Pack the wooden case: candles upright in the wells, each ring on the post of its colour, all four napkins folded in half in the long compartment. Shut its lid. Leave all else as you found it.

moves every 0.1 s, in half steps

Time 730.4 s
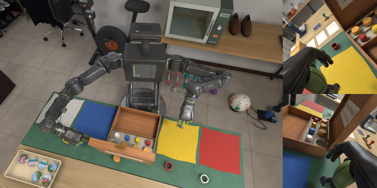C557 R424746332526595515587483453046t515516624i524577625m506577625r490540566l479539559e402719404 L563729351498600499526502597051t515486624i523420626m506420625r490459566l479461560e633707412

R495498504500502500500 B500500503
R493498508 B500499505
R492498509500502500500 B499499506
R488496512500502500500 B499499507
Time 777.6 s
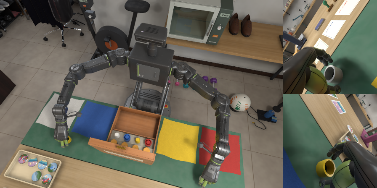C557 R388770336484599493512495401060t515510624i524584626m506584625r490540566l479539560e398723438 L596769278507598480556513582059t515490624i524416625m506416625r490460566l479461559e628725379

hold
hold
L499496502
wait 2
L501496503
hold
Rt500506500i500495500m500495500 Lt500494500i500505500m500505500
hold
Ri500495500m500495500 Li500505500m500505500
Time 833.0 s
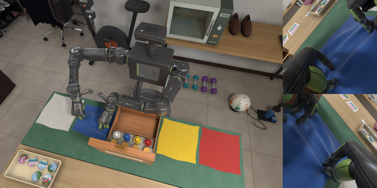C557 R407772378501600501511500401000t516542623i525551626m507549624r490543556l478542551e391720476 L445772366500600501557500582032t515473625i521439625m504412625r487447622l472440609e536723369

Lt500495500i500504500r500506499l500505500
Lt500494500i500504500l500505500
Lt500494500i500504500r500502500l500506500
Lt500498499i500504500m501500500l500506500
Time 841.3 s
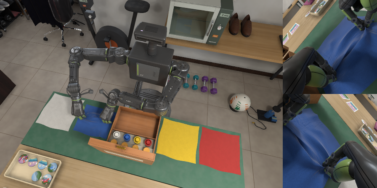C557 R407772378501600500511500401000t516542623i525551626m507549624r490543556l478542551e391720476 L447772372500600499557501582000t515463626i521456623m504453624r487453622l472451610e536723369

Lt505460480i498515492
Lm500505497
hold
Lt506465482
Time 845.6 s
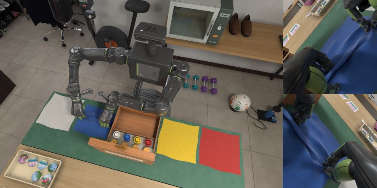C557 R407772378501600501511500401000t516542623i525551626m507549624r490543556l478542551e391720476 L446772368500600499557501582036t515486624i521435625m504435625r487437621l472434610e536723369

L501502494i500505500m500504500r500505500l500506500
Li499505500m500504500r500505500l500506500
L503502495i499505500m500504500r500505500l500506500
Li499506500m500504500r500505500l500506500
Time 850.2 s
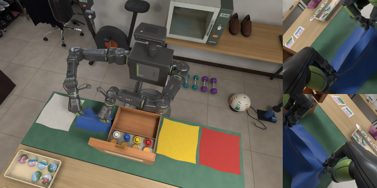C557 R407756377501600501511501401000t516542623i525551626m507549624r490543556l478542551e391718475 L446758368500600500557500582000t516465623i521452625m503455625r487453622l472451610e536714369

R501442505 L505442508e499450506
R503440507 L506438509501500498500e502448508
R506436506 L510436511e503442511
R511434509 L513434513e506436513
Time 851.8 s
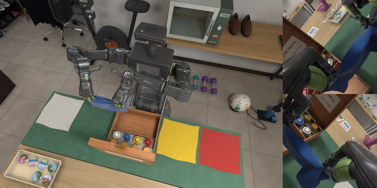C557 R434723384500600500511500401000t516542623i525551626m507549624r490543556l478542551e392708465 L474725376500600500557500582000t516465623i521452625m503455625r487453622l472451610e562681369

R568494504 L568496504
R568496504e508478467 L568496504
R568496504e509478466 L568496504
R568496504e512478461 L569496502
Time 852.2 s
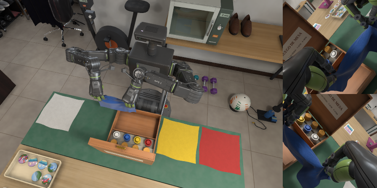C557 R449722385500600501511501401000t516542623i525551626m507549624r490543556l478542551e394703457 L488724376500600500557500582000t516465623i521452625m503455625r487453622l472451610e575681368

R567498501e517474457 L568498499
R568498497 L568498497
R567498494 L567500494
R565500493 L565500493
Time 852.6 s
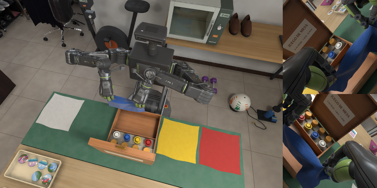C557 R463722385501600501511501401000t516542623i525551626m507549624r490543556l478542551e398698447 L503724376500600500557500582000t516465623i521452625m503455625r487453622l472451610e589684368

R562500493 L561500492
R557500495 L557500495
R550498495 L551500496e557512514
R544498496 L545500495e552510515
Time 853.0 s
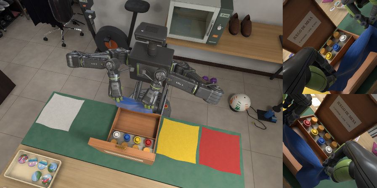C557 R475723383500600501511501401000t516542623i525551626m507549624r490543556l478542551e404694437 L515725374500600500557500582000t516465623i521452625m503455625r487453622l472451610e602687370

R540498496 L538498495
R534498497 L534498497
R527500498 L529500499
R522500499 L522500499
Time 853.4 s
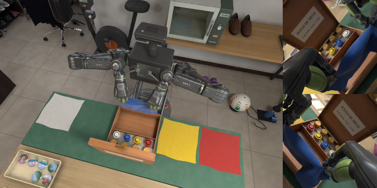C557 R483723382500600501511501401000t516542623i525551626m507549624r490543556l478542551e408691431 L523725373500600500557500582000t516465623i521452625m503455625r487453622l472451610e610690373

R512498500 L512498500
hold
R499498502
hold
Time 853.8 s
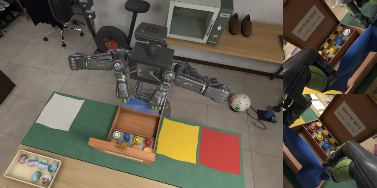C557 R484723382501600501511501401000t516542623i525551626m507549624r490543556l478542551e409690429 L524725373500600500557500582000t516465623i521452625m503455625r487453622l472451610e612690373

hold
hold
hold
R499500502 L497498501
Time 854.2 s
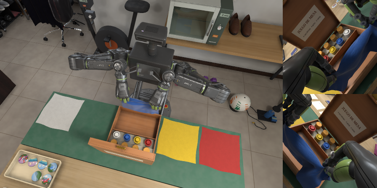C557 R484723382501600501511501401000t516542623i525551626m507549624r490543556l478542551e409690429 L524725373500600500557500582000t516465623i521452625m503455625r487453622l472451610e612690373

hold
hold
hold
hold
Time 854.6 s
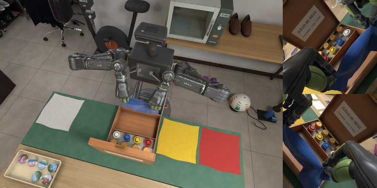C557 R484723382501600501511501401000t516542623i525551626m507549624r490543556l478542551e409691430 L524725373500600500557500582000t516465623i521452625m503455625r487453622l472451610e611690373

hold
R501500510 L503502511
R504504521 L504504521
R505508531499500502500 L504504528499500502500
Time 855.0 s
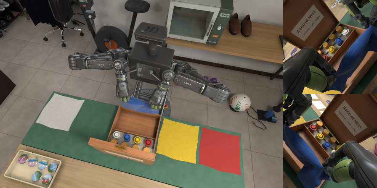C557 R485724385501600501511500401000t516542623i525551626m507549624r490543556l478542551e409690430 L524726375500600500557500582000t516465623i521452625m503455625r487453622l472451610e611690373

R505510534 L504508533
R506516532 L504514533
R504524528e496500507 L504520528502500501500
R503534518e495504504 L504528521
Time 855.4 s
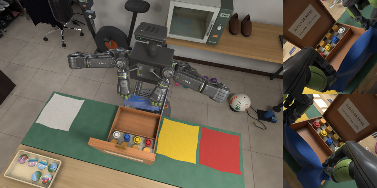C557 R485728391500600500511500401000t516542623i525551626m507549624r490543556l478542551e408690431 L525729381499600500557500582000t516465623i521452625m503455625r487453622l472451610e611690373

R502538508 L503534511
R499536495499500502500 L498536499
R494530482497500501500 L496532488
R494530475496500500500 L494530480
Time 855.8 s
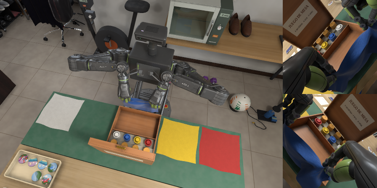C557 R485736389500600499511499401000t516542623i525551626m507549624r490543556l478542551e407694430 L525737381499600501557500582000t516465623i521452625m503455625r487453622l472451610e611693372

R492528471495500501500 L493528473
R491526469493500503500 L493524470
R492524467493500503500 L493524470497500501500
R492524467493500500500 L493524470e502516497
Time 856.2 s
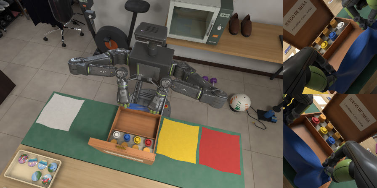C557 R483742382498600495511495401000t516542623i525550626m507549624r490543556l478542551e407699429 L523743374499600500557501582000t516465623i521452625m503455625r487453622l472451610e611698370

R492524467493500500500 L491522469e502514497
R491522469492500502500 L491522469e500516496
R491524469492500502500 L492524471497500501500
R491524469492500502500 L492524471
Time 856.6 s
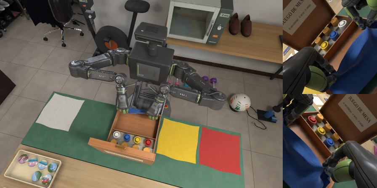C557 R481748374497599489511490401000t516542623i525550626m507549624r490543556l478542551e406703428 L521748367499600499557501582000t516465623i521452625m503455625r487453622l472451610e611702369

R493526470492500502500 L492524471497500501500
R493528473492500502500 L493526473
R493530473492500502500 L492526474
R493528473492500502500 L492528474497500501500
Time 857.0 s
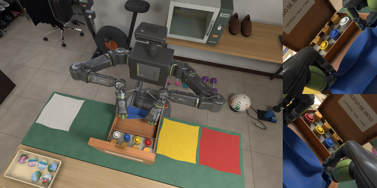C557 R480754367496599484511484402000t516542623i525550626m507549623r490543556l478542551e406709426 L519754360499600498557502582000t516465623i521452625m503455625r487453622l472451610e611706368

R492526474492500502500 L491526476
R493526477493500503500 L495524478
R494524480495500501500e502510497 L495522481497500501500
R495520481495500501500e502508497 L494518482
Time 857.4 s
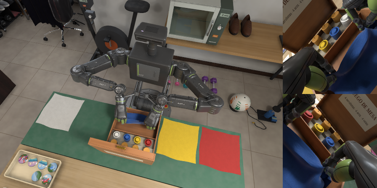C557 R478760362495598479512480403000t516542623i525550626m507549623r490543556l478542551e406712425 L518760355498600497557504582000t516465623i521452625m503455625r487453622l472451610e610710367

R494516482 L496518484497500501500
R496516484497500501500 L495514485
R495514485 L497512486e501502498
R497512489497500501500 L497510489499500502500
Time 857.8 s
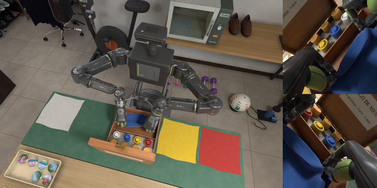C557 R477764358494597478512479403000t516542623i525550626m507549623r490543556l478542551e406715424 L517763352498600496557504582000t516465623i521452625m503455625r487453622l472451610e609712367

R498508492 L498508492
R499504497
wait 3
Lt503471488
Rt502520490i496489495m499495496r500499502l500499501 Lt502479492i499510495m501501497r500495501l499495500
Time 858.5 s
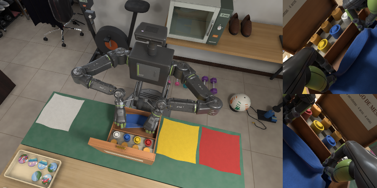C557 R477765357494597477512478403000t516542623i525550626m507549623r490543556l478542551e407716424 L517765351497600496557505582000t516465623i521452625m503455625r487453622l472451610e609712366

Rt500500498i499504499m499508500r500499504l501499503 Lt500496498i500493500m501488500r500490500l499489501
Rt499486501i499513500m500517502r500497507l501498507 Lt499508501i500484500m500483501r499482500l500483500
Rt499483501i499515500m499518502r500498508l500499505 Lt499512502i500484501m501486500r500487500
Rt499485502i499514500m500512502r500499505l500499503 Li500486500m501487500r501492500l501494499
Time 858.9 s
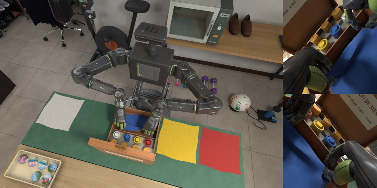C557 R477765357494597477512478403015t515532624i524561626m507563625r490540563l479539556e407716424 L517764351497600496557505582016t515469624i521438625m503439625r487437622l472435610e609712366

Rt500494501i499506500m500505501r500500502l500500502 Lt500505501i500494500m501493500r501495500l501495499
Rr500500501 Lt500501500i500498500
Rl500500502
Li500501500
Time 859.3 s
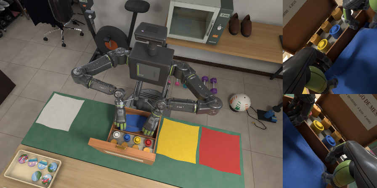C557 R477765357494597477512478403027t515526625i523567626m506567625r490540566l478539559e407716424 L517764351497600496557505582027t515474624i521432626m504432625r488432622l472431609e609712366

hold
hold
hold
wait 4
R500494500m499500500 L500494500
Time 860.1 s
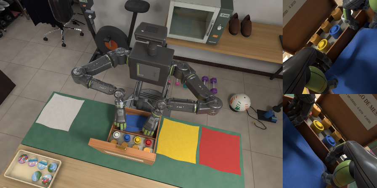C557 R477765357494597477512478403027t515526625i523567626m506568625r490540566l478539559e407716424 L517764351497600496557505582027t515474624i521433626m504432625r488432622l472430609e609712366

R500488500 L498488499
R500482500503500499500 L499482497
R501480503507500497500m500499500 L499478497
R501478503508500498500m501499500 L499474495
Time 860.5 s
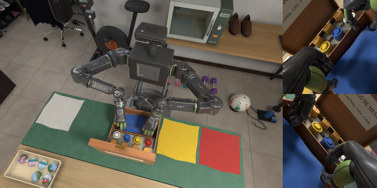C557 R477761357495598480511481403027t515526625i523567626m506568625r490540566l478539559e407714424 L516761350497600496557505582027t515474624i521433626m504432625r488432622l472430609e609711367

R499474502508500498500 L499472495
R501474503511500497500 L499472497
R502474504514500497500 L500472500
R501474505514500497500 L501472503
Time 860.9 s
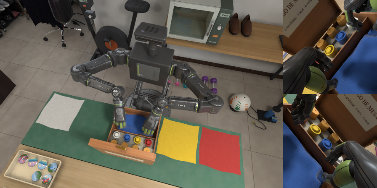C557 R477756358497599489511489401026t515526625i523567626m507567625r490540566l478539559e407710424 L516755349497600496557505582027t515474624i521433626m504432625r488432622l472430609e609709367

R502476508512500496500 L501474505
R502480508508500498500 L503480507
R502484508505500499500 L503486507
L501492505
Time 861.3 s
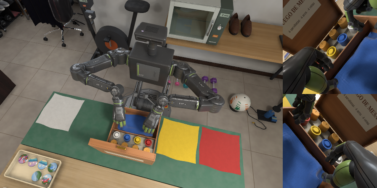C557 R478753359499600495511495401026t515526625i523567626m507567625r490540566l478539559e408707424 L517752350497600496557505582027t515474624i521433626m504432625r488432622l472430609e609707367

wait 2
L499498502
Rt500495500i500505500m500506500 Lt500506500i500494500m500494500r500494500l500494500
R502502504500496500500t500483500i500517500m500518500 L499502506497504501500t500518500i500482500m500485500r500485500l500482500
R506506506498490499500t500483500i500517500 L499506509497508501500m500484500
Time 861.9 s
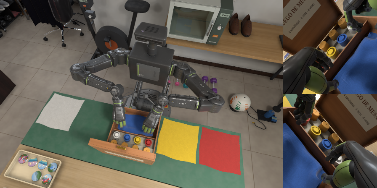C557 R478753359499600495512495401039t515520625i523574626m507574626r490540566l478539559e408707424 L516752350497600495558506581040t515480625i521426626m504426625r487426622l472423609e609707367

R508510510497486498500 L499510513499512502500r500488500
R508512510497484498500 L498512515498514503500m500495500e513506506
R508512510497484498500 L498512515498516503500t500501500l500499500
R509512508497484498500 L498512515496516502500
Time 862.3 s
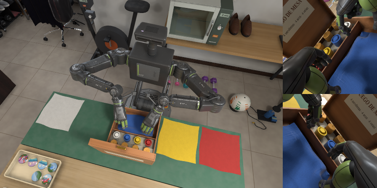C557 R480756361501600493523493403062t515508625i523585626m507585625r490540566l478539559e406710426 L516755353495600494566508575062t515492624i521415626m504415625r487414622l472412609e612708368

R509512508497484498500 L498512515496516502500
R508514510497484498500e494504510 L498512515498516503500
R508512510497484498500e495508509 L498512515498516503500
R509512508497484498500e492512509 L498512515498514503500
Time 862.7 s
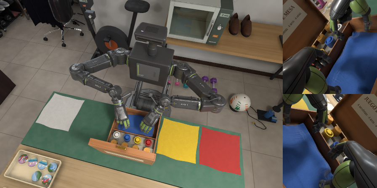C557 R482759362503599490534490407062t515508625i523585626m507585625r490540566l478539559e404712428 L515758356492599493574511566062t515492625i521415626m504415625r487414622l472412609e614711369

R508516507497486498500 L497516512498512503500
R505520508498490499500 L500522512499510502500
R503524507 L502526508
R502528504 L501528505
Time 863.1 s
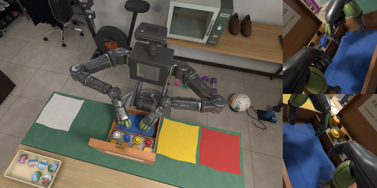C557 R483763364505599489541488410062t515508625i523585626m507585625r490540566l478539559e403715429 L515762358490599492578513561062t515492625i521415626m504415625r487414622l472412609e616714370

R501530503 L500528504
R501526503 L500522504
R500520504 L500518504
R499514502 L501514503
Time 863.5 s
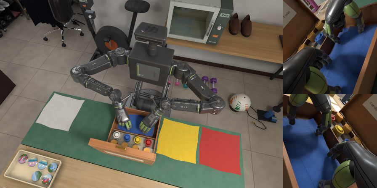C557 R483769364505599489541488410062t515508625i523585626m507585625r490540566l478539559e403719429 L515768359490599492578513561062t515492625i521415626m504415625r487414622l472412609e616718370

L502508501
R499506502
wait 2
R499504502
R499502502 L499500502
R500502504 L500500504
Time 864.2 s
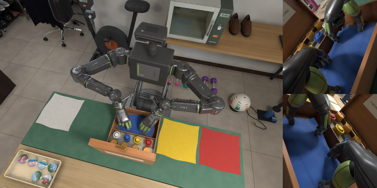C557 R483770364505599490541489410062t515508624i523585626m507585625r490540566l478539559e403719429 L515769359490599492578513561062t515492625i521415626m504415625r487414622l472412609e616718370

R500502507t499501500 L501500505
R503502511 L502500508
R503502511t500499500 L503500511
R503500511 L503500511
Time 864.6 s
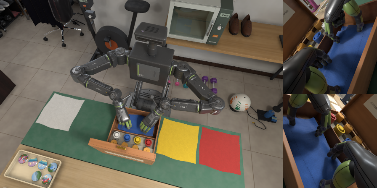C557 R483770365505599490541488410060t513510624i523585626m507585625r490540566l478539559e403719429 L515769360490599492578513561061t515491624i521415626m504415625r487414622l472412609e616718370

R502500513 L503500511
R502502513t502497500 L503500511t500502500
R502502513 L503500511t501502500
R503502514 L503500511
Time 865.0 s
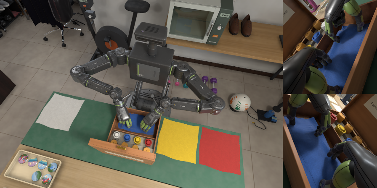C557 R484770367505599489541488410060t514510624i523585626m507585625r490540566l478539559e403719430 L516769362490599492578512561061t514491624i521415626m504415625r487414622l472412609e616719370

R504502512t502496500 L501500510
R504502512 L501500510
R502502513t503497500 L503500511t501502500
R502502513t503497500 L503500511e502494501
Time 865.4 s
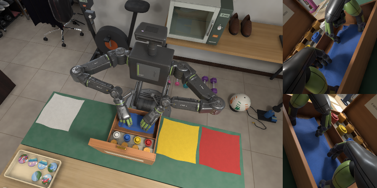C557 R484770370505599490541488410061t515509624i523585626m507585625r490540566l478539559e402720431 L516769364490599492578513561061t514491624i521415626m504415625r487414622l472412609e617719370

R503502511 L503500511
R502502508
Lt502503500
hold
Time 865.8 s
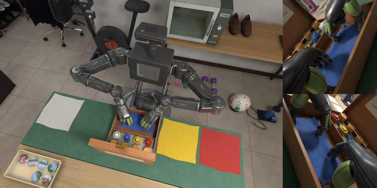C557 R485770371505599490541488410062t515509624i523585626m507585625r490540566l478539559e402720431 L517769365490599492578512561062t515491624i521415626m504415625r487414622l472412609e617718370

hold
R501500505t502489500i500507500m500507500 L500500504t502510499i500493500m500493500r500493500l501497499
R503500507t502488500 L499498506t502512499l501496499
R505500508t501488500 L498498508t501512499
R506502506t500491499 L498498508
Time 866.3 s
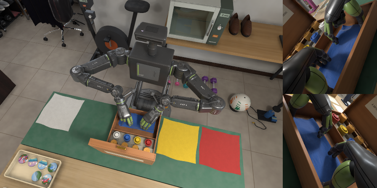C557 R485769371505599490541489410076t517501625i523592626m507592626r490540566l478539559e402720431 L516769365490599493578512561076t516500624i521408626m504408625r487408622l473408608e616718370

R504502505 L498498508l499498500
R504502505t499497500m500499500
Rt499507501i500498500m500496500r500500499l501500499 L499498506t501504500
Rt500514501i500495500m500494499r500500497l501500497 Lt501503500
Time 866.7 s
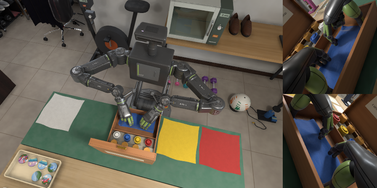C557 R486769372505599490541489410078t515498625i523592626m507591625r490540566l478539559e403720430 L516769366490599493578512561079t515502624i521408626m504408625r487407622l472408608e616718370

Rt501520500i500492500m500492499 Lt501502500l500498499
Rt501500500i500502500m500504500r500500502l500500502 Lt502501500
Rt500493499r500500502l500500502 Lt502500500
Rt500488499
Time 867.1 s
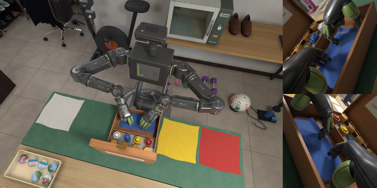C557 R486769372505599490541489410068t515507625i523590626m507590625r490540565l479539559e403720430 L516769366490599493578512561079t515502624i521408626m504408625r487407622l473409608e616718370

Rt500490499r500500501l500500501 Lt501499500
Rt501493499 Lt501499500
Rt501494499 Lt501499500
Lt501498500
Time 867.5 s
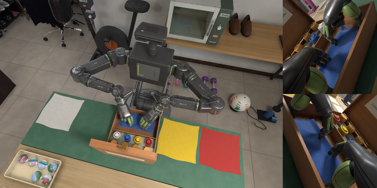C557 R486769372505599490541489410078t514499624i523592626m507592625r490540566l479539560e403720430 L516769366490599493578512561078t516501624i521408626m504408625r487407622l473409608e616718370

Rt501497500
Rt501499500
Lt500499501
Rt502500500
Lt500499500
Rt501503501i500499500m500498500 Lt499499500i500502500m500502500r500501500l500502501
R498492499500502500500t501508501i500491500m500495500 L502494497500496500500t499490500i500510500m500505500r500510500l500505501
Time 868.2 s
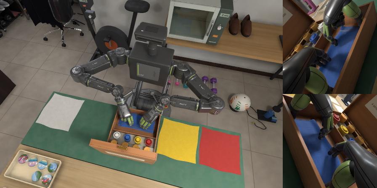C557 R486769372505599490541489409076t515500624i523591626m507591625r490540566l479539560e403720430 L516769366490599493578512561075t515499625i521409626m504409625r487408622l473410609e616718370

R493480496502504501500t501512501e501480498 L502486492501492498500t499490500i500504500m500505500e498498499
R490474489503508502500t500510500i500497500m500495500 L503478490502488497500i500504500m500505500r500504499l499504500e493484496
R490474489505510503500t500503500i500498500m500495500 L503478490503488495500t500498500i500503500m500505500r500502499
R490478489506510501500t500502500m500495500 L503480488503488495500i500501500m500501500r500503500l500503500
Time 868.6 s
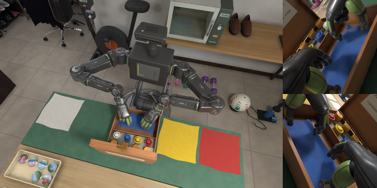C557 R484765370503600493536493407059t515510625i523584626m507584625r490540566l479539560e403716429 L517765364493600494573509568059t515490625i521416626m504415625r487416621l472415609e614715369

R490482489504512500500t500504500i500496500m500497500r500501499l500500499 L504482486505486496500t501490499i500506500m500503500r500501500l500500499
R490488489503512502500t500499500i501500500r500501500l501500500 L504484486505486496500t500499500i500501500m500501500l500499500
R492490490505512503500t500505499i500497499m500496499r500500499 L504486486505486496500t501490499i500507500m500505500r500499500
R492490490506512501500t500499500i500501500m499500500r499500500 L504488486505488496500t500504500i500499500m500501500
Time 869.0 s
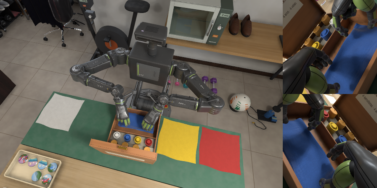C557 R482763367501600497527497404053t515513624i524581625m507581625r490540566l479539560e405713427 L518762361497600497566504575048t516483624i521421626m504418625r487417621l472415609e612713368

R492490490506510501500m500501500 L504490486505488496500
R492492493506510501500 L503492488503488495500
R496494495506508501500 L502494492505490496500
R498498496506506501500 L501496494505494496500
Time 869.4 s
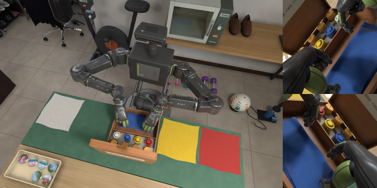C557 R480762366500600501521501402056t515511625i524583626m506582625r490540566l479539560e406712425 L518761358500600500560500580055t515488624i521418626m504418625r487417622l472415609e610711367

R498498496503504502500 L502498497505496496500
R498498499502502501500
R499498502 L500498500501498498500
hold
